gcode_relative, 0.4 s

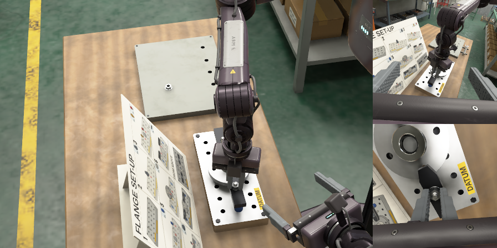R 479 6 63, 0 0 -100, -84 55 0, 16. L 492 273 339, 11 -95 -28, -98 -15 13, 110. Base. Camera 901 826 1208, -24 -66 -71, -93 38 -4

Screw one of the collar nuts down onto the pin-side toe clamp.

T1 G91 G1 X0.3 Y0.7 Z-0.1 A0.0 B0.0 C-19.2 S30.8
